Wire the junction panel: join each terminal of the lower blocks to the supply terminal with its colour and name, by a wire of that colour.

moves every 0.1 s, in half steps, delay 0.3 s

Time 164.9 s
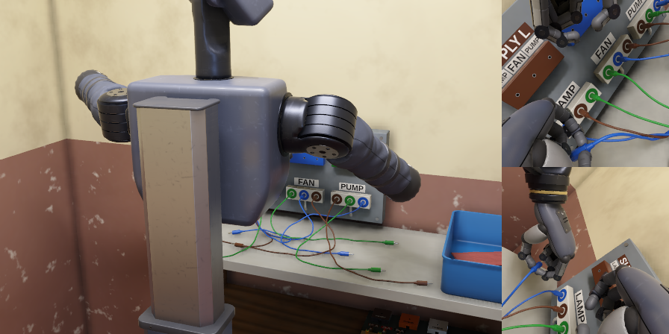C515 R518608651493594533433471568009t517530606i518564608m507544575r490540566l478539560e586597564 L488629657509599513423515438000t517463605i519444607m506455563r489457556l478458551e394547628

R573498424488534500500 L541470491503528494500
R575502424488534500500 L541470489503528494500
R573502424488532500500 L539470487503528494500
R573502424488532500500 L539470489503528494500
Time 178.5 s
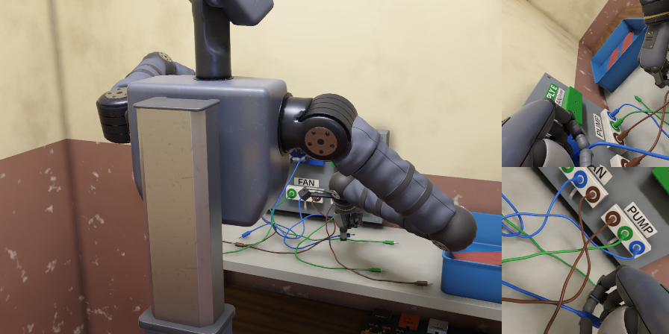C515 R562650604509600502519497598000t517537605i519557607m507545562r490543555l478542551e600605514 L538611658541591510414534537000t519461606i519448608m507456566r490458559l479459554e436537635

L500500498t498505501i499492499m500503505r500501504l501503503
Rt502520489 Lt499508501i499489500m500502505l500501506
L494486497500496500500t499510502i498489501
L485468492498492500500t500506501i499494501m499498504r500500502
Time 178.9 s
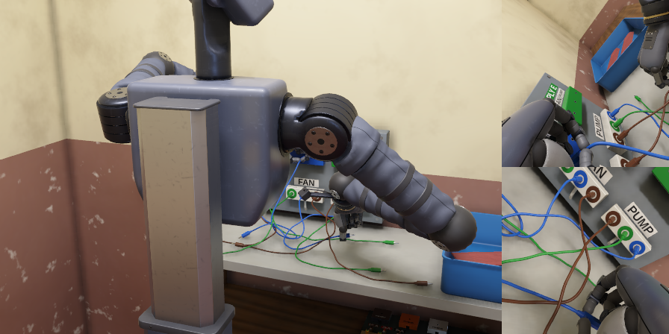C515 R562651605509600501519497598000t519536606i519556607m507545562r490543555l478542551e600605514 L538611657541591511414534537000t519462605i519447608m507456568r490458560l479460554e436537635

L474464485496484502500t500502500i500499500r500500502l500500501
L467472478494474503500r500500502
L464482472493466505500r500500502
L466488472493464505500
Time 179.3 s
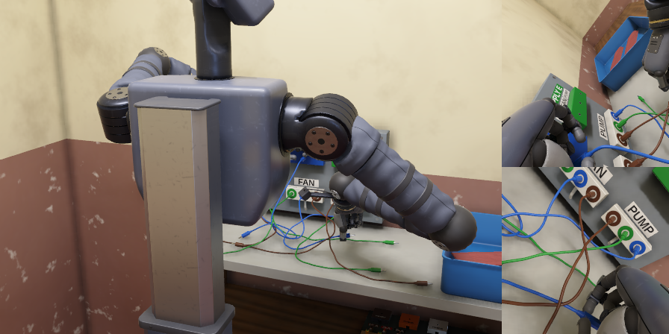C515 R562651605509600501519497598000t519536606i519556607m507545562r490543555l478542551e600605514 L536606657540591512412535533009t518471607i517435608m506457573r490459563l479461559e433534634

L466492472493464505500
L466494472493464505500
L464494474492464503500
L463496479492464503500
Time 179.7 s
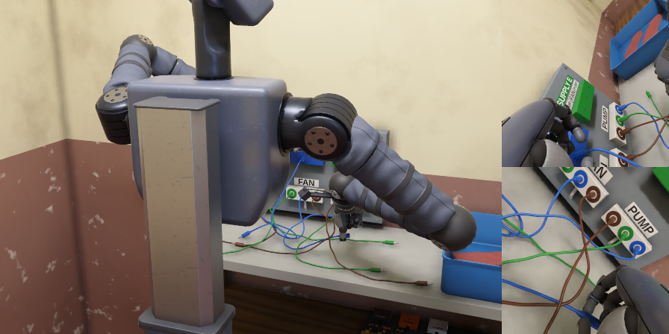C515 R562651605509600501519497598000t519536606i519556607m507545562r490543555l478542551e600605514 L529603652535592516406533511009t518470606i518436608m506456574r490459565l479461559e424525632

L461498481493464505500
L461502481493464505500
L462502483493464505500e475502495
L460500483493464505500e473512497
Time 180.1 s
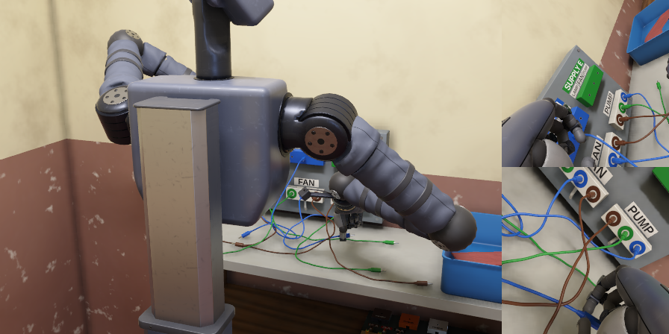C515 R562651605509600501519497598000t519536606i519556607m507545562r490543555l478542551e600605514 L521602647527594519406530484009t518470606i518436608m506456574r490459566l479461559e417522629

L460502483495464505500e474520501
L460502483495464505500e478522503
L460502483493464505500e486512502
L460504485493464505500e496500499
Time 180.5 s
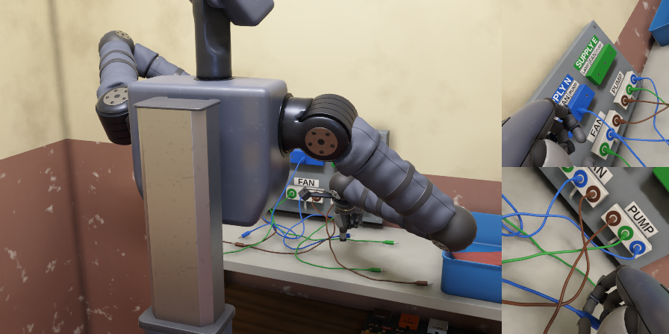C515 R562651605509600501519497598000t519536606i519556607m507545562r490543555l478542551e600605514 L511602642518596520415525454009t518470606i518436608m506456574r490459566l479461559e411522628

L464512484493464505500
L470524486493464505500
L477542491493464505500
L481560492493464505500
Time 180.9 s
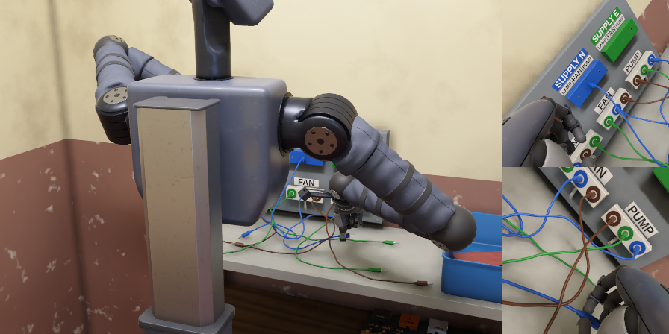C515 R562651605509600501519497598000t519536606i519556607m507545562r490543555l478542551e600605514 L501603639509598519430520432009t518470606i518436608m506456574r490459566l479461559e408525628

L489578495493464505500e558546525
L496594497493464505500e566558526
L498602498493464505500e567572522
L500606498495466505500e565580516
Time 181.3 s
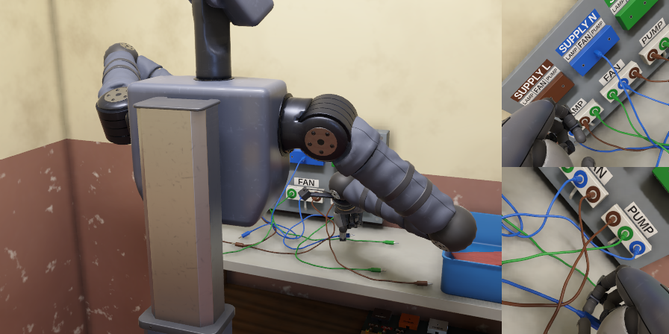C515 R562651605509600501519497598000t519536606i519556607m507545562r490543555l478542551e600605514 L496613637502599514450513414009t518470606i518436608m506456574r490459566l479461559e413530632

L500606500495466505500e556582511
L500604500495466505500e553580503
L500586500494470503500
L500564498496478502500
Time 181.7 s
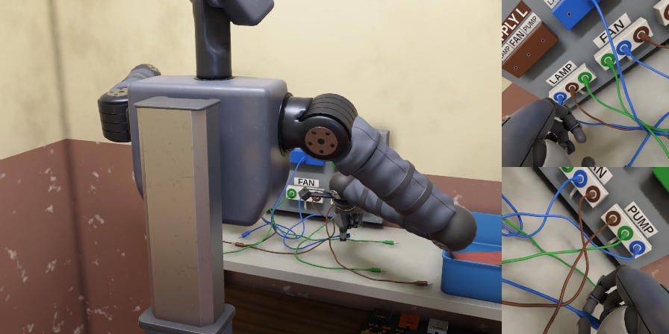C515 R562651605509600501519497598000t519536606i519556607m507545562r490543555l478542551e600605514 L496636636495600509474507404009t518470606i518436608m506456574r490459566l479461559e427545636

L500534500498488500500
L498514498
hold
hold
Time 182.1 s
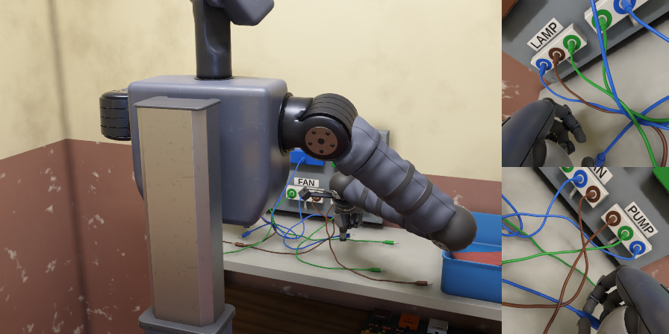C515 R562651605509600501519497598000t519536606i519556607m507545562r490543555l478542551e600605514 L496653636492600504494503400009t518470606i518436608m506456574r490459566l479461559e436560636

hold
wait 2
L498502500499500494500
L498504500498500486500
L498506498497502480500
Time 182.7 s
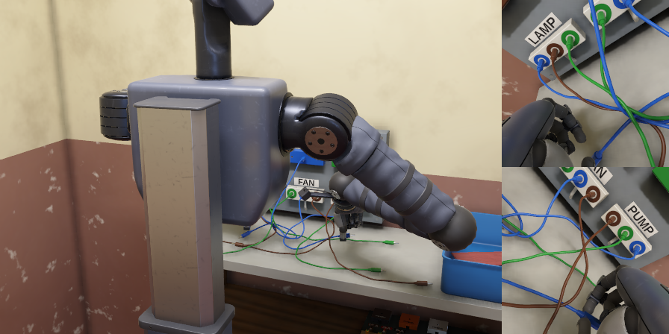C515 R562651605509600501519497598000t519536606i519556607m507545562r490543555l478542551e600605514 L495654636492600503494503400009t518470606i518436608m506456574r490459566l479461559e436562636

L498506498499502476500
L496506499499502476500e443530493
L496506499499502476500
L496508499499502476500
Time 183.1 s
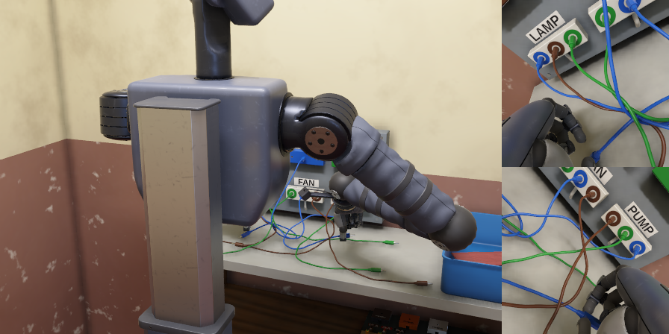C515 R562651605509600501519497598000t519536606i519556607m507545562r490543555l478542551e600605514 L496655635503600502494502400009t518470606i518436608m506456574r490459566l479461559e431563636

L498508498499502476500
L498508498497502476500e450526484
L498510498497502476500e445536479
L496520499500502482500
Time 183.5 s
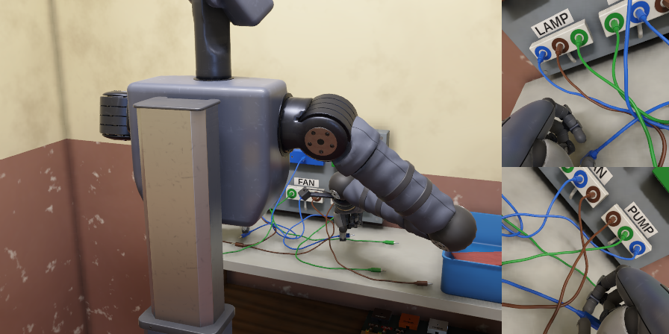C515 R562651605509600501519497598000t519536606i519556607m507545562r490543555l478542551e600605514 L495656635521598501493503400009t518470606i518436608m506456574r490459566l479461559e420568634

L496528499500502488500
L500518500
hold
hold
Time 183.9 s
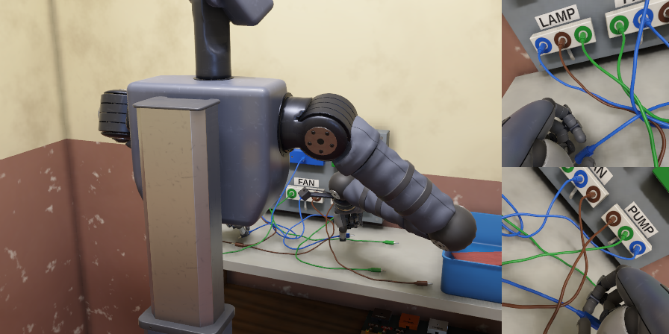C515 R562651605509600501519497598000t519536606i519556607m507545562r490543555l478542551e600605514 L495659635535594500492502400009t518470606i518436608m506456574r490459566l479461559e410575631

L500500500
hold
hold
hold
Lt500495500i500505500
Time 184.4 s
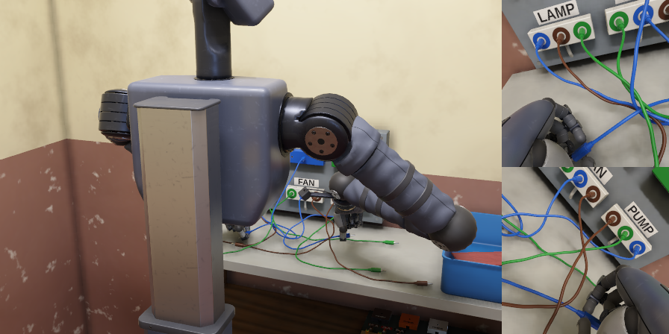C515 R562651605509600501519497598000t519536606i519556607m507545562r490543555l478542551e600605514 L496661635536593499492503400009t518470606i518436608m506456574r490459566l479461559e409577630

hold
Li501505500
Lt500498500i501506500
hold
Lt500498498i500505497m500500499
Lt501488492i502512491m500500497r500500498l500500498
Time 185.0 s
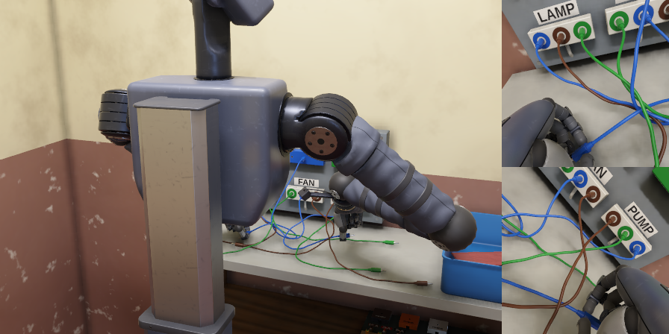C515 R562651605509600501519497598000t519536606i519556607m507545562r490543555l478542551e600605514 L496661635536593499492503400003t518466607i518440608m506456574r490459566l479461559e410577630

Rt501519489 Lt503479486i504518485r500500497l501500497
Lt503479487i504519486m500500497
Lt504479487i502520486m500500497r500500497l501499497
Lt504480488m500500497r500500497
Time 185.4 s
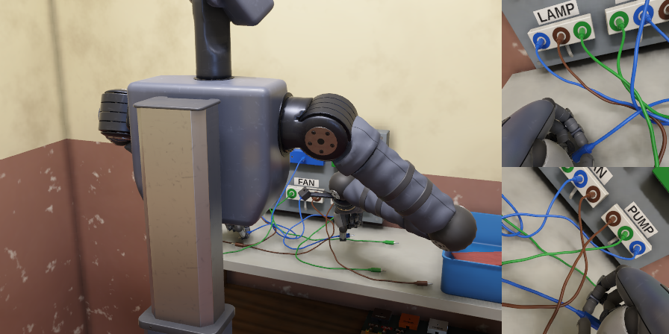C515 R562651605509600501519497598000t519536606i519556607m507545562r490543555l478542551e600605514 L496661635536593499492503400001t518466606i519444607m506456573r490459565l479461559e410577630

Lm500500497l500500498
L500496500m500500497r500500497l500500498
L500484500
L500468500i505521485m500500497r500499497l500499498
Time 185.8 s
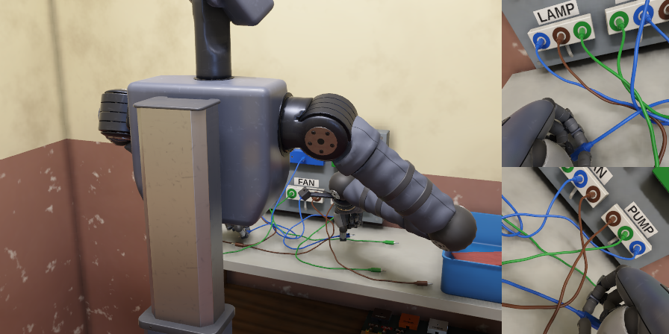C515 R562651605509600501519497598000t518536606i519556607m507545562r490543555l478542551e600605514 L496661635536593499492503400000t518463604i519444607m506456569r490459561l479460555e410577630

L500452500e493472505
L500446500m500500497l500499498e493464507
L500452500m500499498r499499499
L500468500
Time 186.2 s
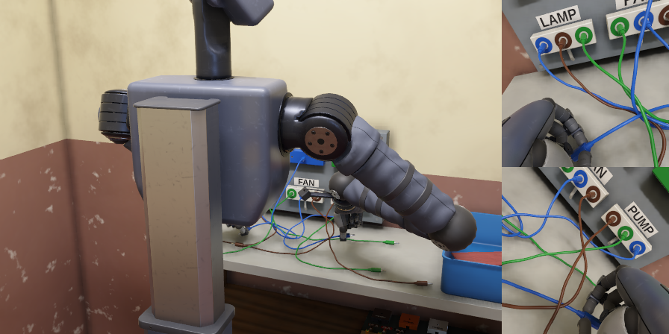C515 R562651605509600501519497598000t518536605i519556607m507545562r490543555l478542551e600605514 L496657635536593499492503400000t518463604i519444607m506456566r490459558l479460553e409575630

L500484500
Lr500499499l500499499
hold
hold
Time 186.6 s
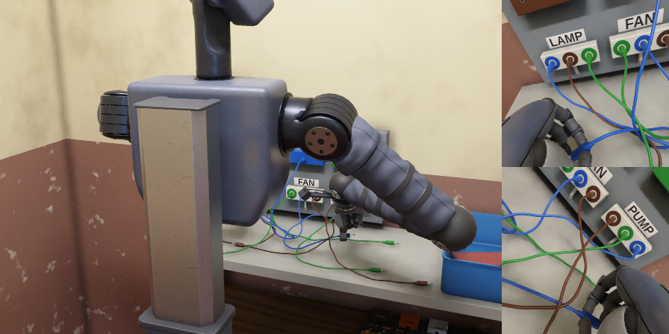C515 R562651605509600501519497598000t518536605i519556607m507545562r490543555l478542551e600605514 L496648635536593500492503400000t518463604i519444607m506456563r490458557l478459551e407569631

hold
hold
L502494500502506500500
L506486501506514499500
L510476503510524501500
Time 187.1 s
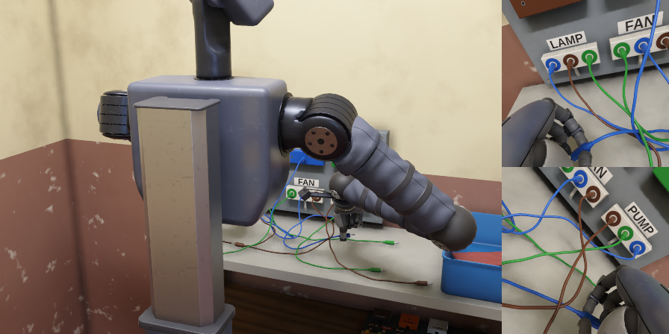C515 R562651605509600501519497598000t518536605i519556607m507545562r490543555l478542551e600605514 L496647635536593499492503400000t518463604i519444607m506455563r490457556l478458551e407568631

L512472502514532500500e490472501
L513470504514534500500e490466501
L515470504514534500500
L515468504514536500500
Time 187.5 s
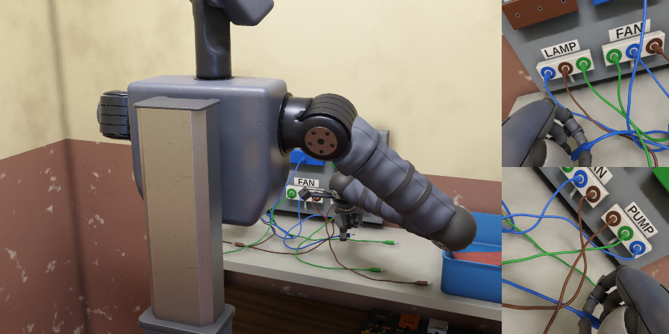C515 R562651605509600501519497598000t518536605i519556607m507545562r490543555l478542551e600605514 L497644635536593500482507402000t518463604i519444607m506455563r490457556l478458550e405566631

L515468504514536498500
L513470504512534498500
L513470504512534500500e494466499
L515468504514534500500e498464500
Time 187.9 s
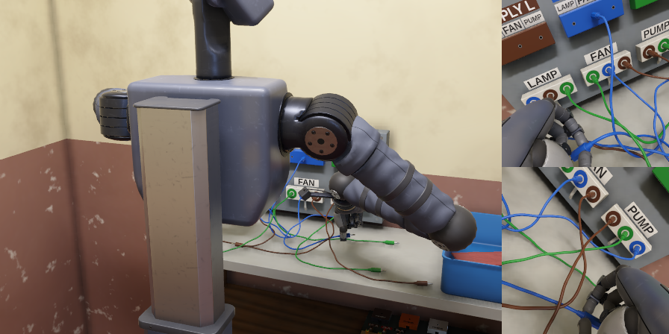C515 R562651605509600501519497598000t518536605i519556607m507545562r490543555l478542551e600605514 L500638636536593500457517411000t518463604i519444607m506455563r490457556l478458550e403560631

L517470504514536500500e496470499
L517472506514536500500e496472499
L517472508514534498500e502472500
L519474508514534498500
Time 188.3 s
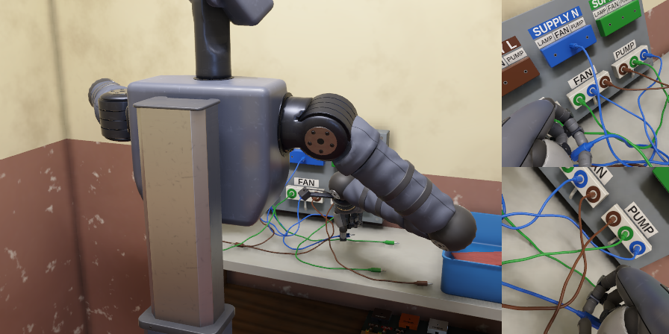C515 R562651605509600501519497598000t518536605i519556607m507545562r490543555l478542551e600605514 L503631637536593501436525427000t518463604i519444607m506455563r490457556l478458550e401553631

L521474509514534500500
L523476509514534500500t504480489
L524476511512534500500
L522476511512534500500
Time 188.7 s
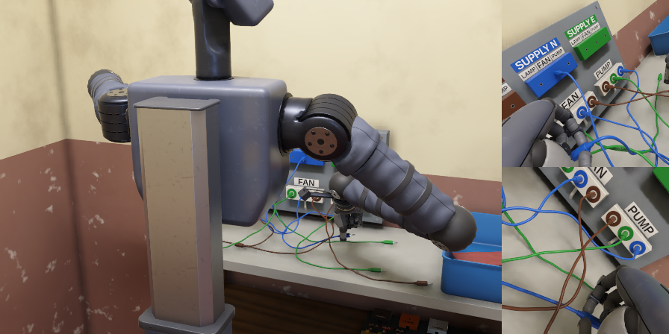C515 R562651605509600501519497598000t518536605i519556607m507545562r490543555l478542551e600605514 L507625639537593501420532450000t518463604i519444607m506455563r490457556l478458550e401547631

L520474512514536500500
L521474509514536498500
L522474511514534498500
L524478513514534500500
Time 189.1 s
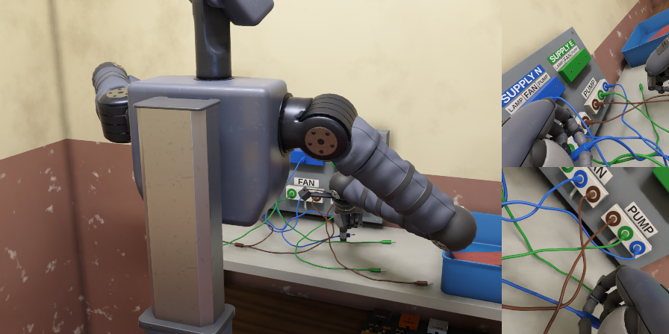C515 R562651605509600501519497598000t518536605i519556607m507545562r490543555l478542551e600605514 L512621641536593501411535472000t518463605i519444607m506455563r490457556l478458550e405542632

L527480521514534500500
L535484536514534500500
L539488550512532500500
L532492546510526501500
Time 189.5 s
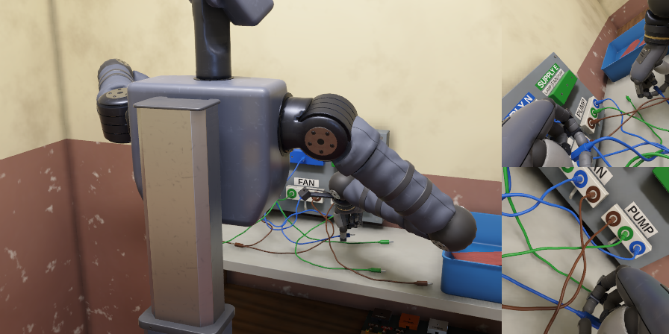C515 R562651605509600501519497598000t518536605i519556607m507545562r490543555l478542551e600605514 L516616643537593501407537501000t518464605i519444607m506455563r490457556l478458550e409541633

L522494533506518499500
L512496517504508499500
hold
hold
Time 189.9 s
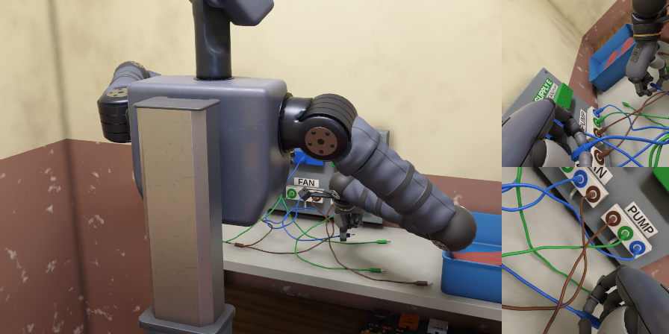C515 R562651605509600501519497598000t518536605i519556607m507545562r490543555l478542551e600605514 L524612652537593502411535529000t518464605i519444607m506455563r490457556l478458550e419543635

hold
hold
hold
hold
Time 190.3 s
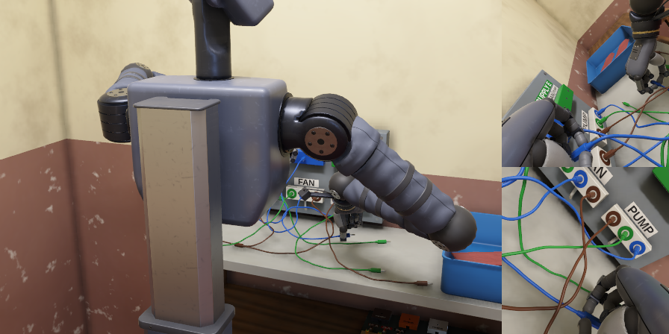C515 R562651605509600501519497598000t518536605i519556607m507545562r490543555l478542551e600605514 L526612654537593502412534533000t518464605i519444607m506455563r490457556l478458550e421544636

hold
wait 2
L506500513
L509500525
L514500530502500498500
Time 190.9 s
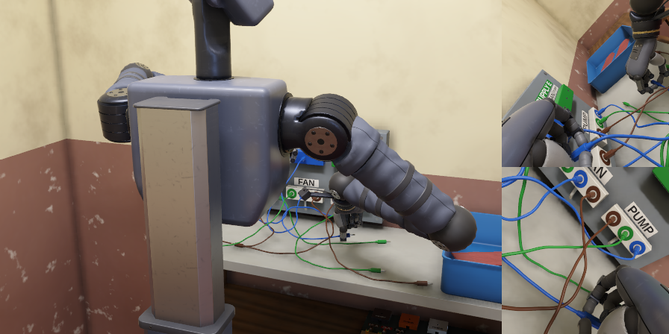C515 R562651605509600501519497598000t518536605i519556607m507545562r490543555l478542551e600605514 L526612654537593502412535533000t518464605i519444607m506455563r490457556l478458550e421544636

L514500530
L509500523502500500500
L506500515502500500500
L503500508504498498500
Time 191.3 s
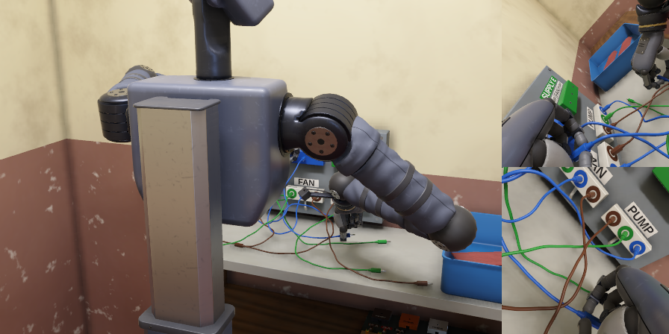C515 R562651605509600501519497598000t518536605i519556607m507545562r490543555l478542551e600605514 L528612659538593502412535533000t518464605i519444607m506455563r490457556l478458550e424546636

L501498506504498498500
L499496508506498497500
L498494512508496497500
L498494514508496497500
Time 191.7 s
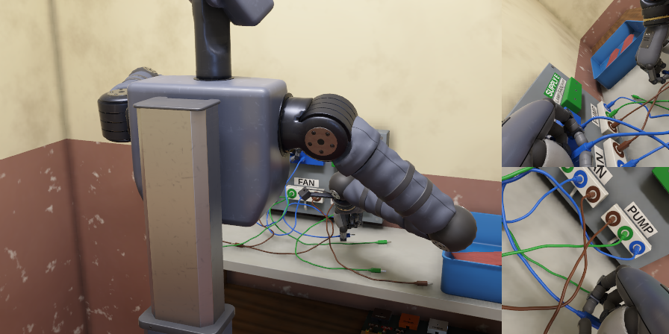C515 R562650604509600501519497598000t518536605i519556607m507545562r490543555l478542551e600605514 L529612662539592504413535533000t519464605i519444607m506455563r490457556l478458550e426547636

L500496518506496497500i505521484
hold
L500498512502498500500
L498498512
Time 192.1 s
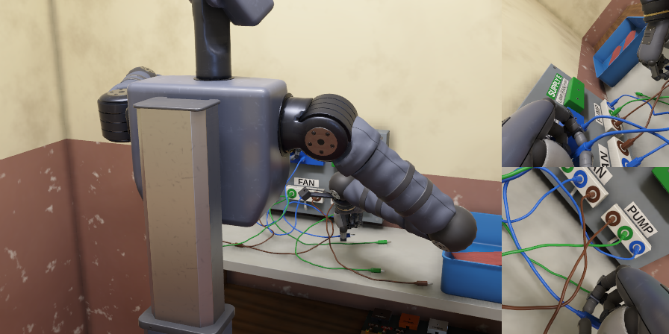C515 R562650604509600501519497598000t518536605i519556607m507545562r490543555l478542551e600605514 L530611663540591509413535534000t519464605i519444608m506455563r490457556l478458550e425547636

hold
hold
L498496512
L500492512
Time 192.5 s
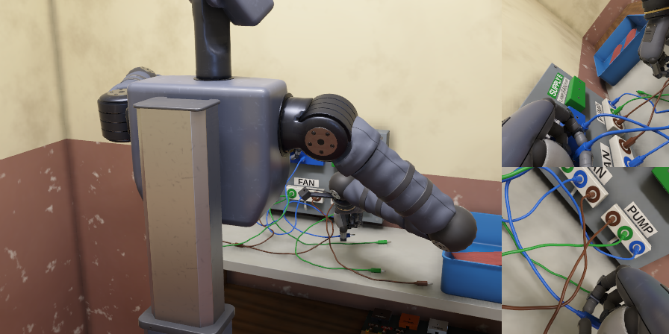C515 R562650604509600501519497598000t518536605i519556607m507545562r490543555l478542551e600605514 L530611663541591510413535534000t519463605i519444608m506455563r490457556l478458550e425547636

L500490512t502480489i505522482
hold
L498490512
hold
hold
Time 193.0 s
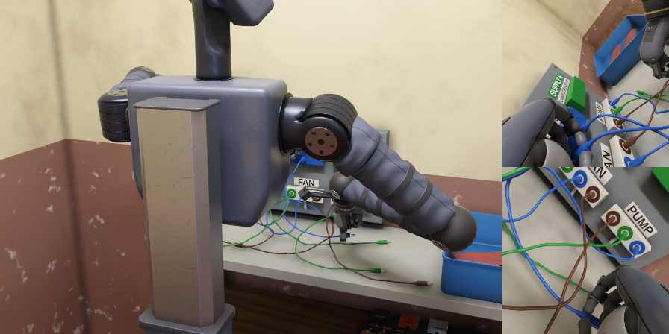C515 R562651604509600501519497598000t518536605i519556607m507545562r490543555l478542551e600605514 L530611663540591510413535534000t519464605i519444608m506455563r490457556l478458550e425547636

hold
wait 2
L499496504t501486493i503516488
L498500500t501496498i501506497
L498500498t500501500i500499500
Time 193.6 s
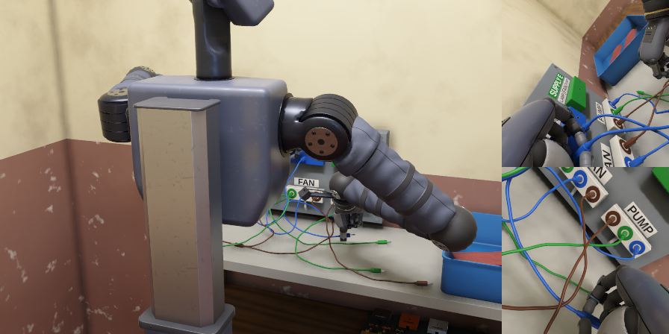C515 R562651605509600501519497598000t518536605i519556607m507545562r490543555l478542551e600605514 L530610663540591510413535534000t519464605i519444608m506455563r490457556l478458550e425547636

L498500496t500502500i499498500
L494500487502504500500t500503501i499497500
L489500479504508501500i500498499
L492500483t500502499
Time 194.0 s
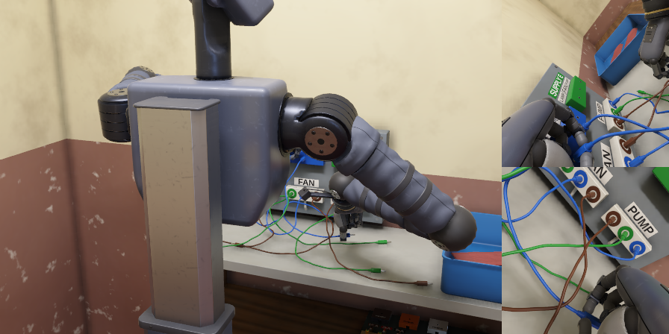C515 R562651605509600501519497598000t518536605i519556607m507545562r490543555l478542551e600605514 L530611663541591511413535533001t518465606i519443608m506455563r490457556l478458550e424547636

Rt502519490i505479481 L495500493500502500500t500500499i500497500m500501504r500500503l501501503
Lm500502507r500501504l500501503
Lt499500501m500502508r500502507l501502506
Lm500500506l500501503
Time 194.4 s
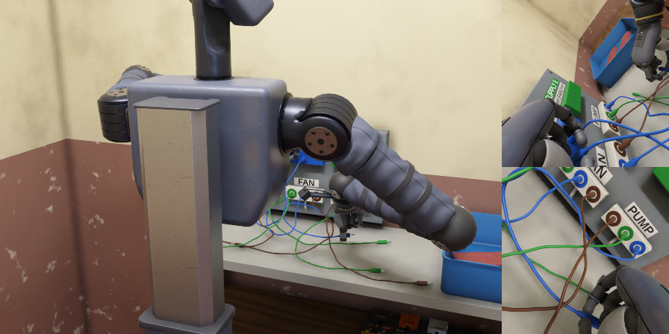C515 R562651605509600501519497598000t518536605i519556607m507545562r490543555l478542551e600605514 L528611660541591511414534537006t518468606i519440607m506455563r490457556l478458550e422546636

Lm500499504r500499504
L500500500m500499503r500500502l500501503
Lt500495500i500505500r500501503l501501504
hold
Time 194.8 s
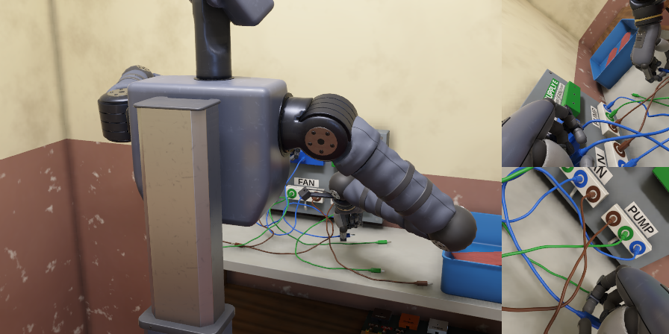C515 R562651605509600501519497598000t518536605i519556607m507545562r490543555l478542551e600605514 L528611660541591510414534537006t518468606i518438608m506457572r490459563l478460556e422546636

Li500505500
Li501505500
Li501505500
Lt500499500i501505500
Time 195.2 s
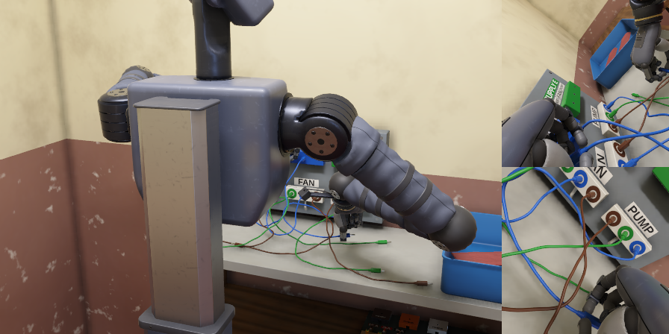C515 R562651605509600501519497598000t518536605i519556607m507545562r490543555l478542551e600605514 L528611660541591510414534537000t517464606i518442608m506456574r490460566l479461559e422546636

Lt500498500i500501500
Lt500500499i500502498
L500500500t501491494i502511493m500500498r500500498l500500498
Lt503483488i504518486m500500497r500500497l500500497
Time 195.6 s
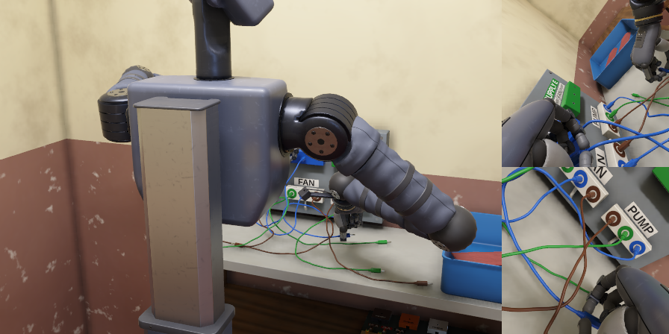C515 R562651605509600501519497598000t518536606i519556607m507545562r490543555l478542551e600605514 L528611660541591510414534537000t517463607i519446609m506456574r490460566l479461560e422546636

Lt504477484i506522482m500500497
Li505521483m500500497r500500497l501500497
Lm500500497r500500497
Lt503478485i505521483m500500497l501499498
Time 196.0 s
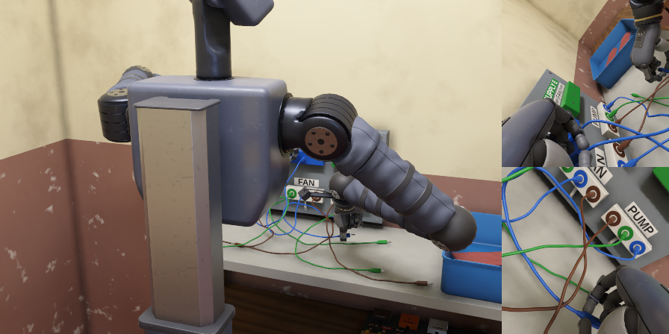C515 R562651605509600501519497598000t518536606i519556607m507545562r490543555l478542551e600605514 L528611660541591510414534537000t518462605i519448608m506456572r490460564l479461557e422546636

L500496502m500500497r500500497l500499498
L501498508m500500497l500500498
L504498514t503477484i505521482m500500497r500499497l500500498
R500500500 L504496518
